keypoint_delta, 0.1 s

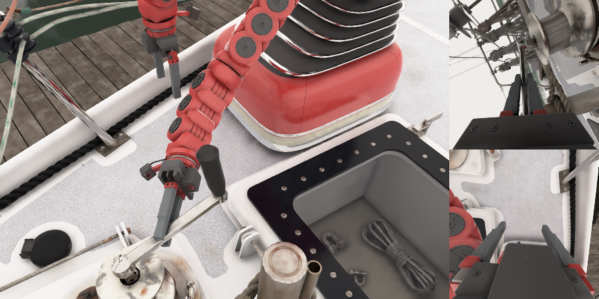R -136 562 751, 0 100 0, -50 0 86, 80. L -110 590 356, -14 7 -99, 31 95 2, 13. Camera 877, 0 73 69, 100 1 0

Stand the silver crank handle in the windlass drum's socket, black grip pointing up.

R500500500 L497501501495489501503513501
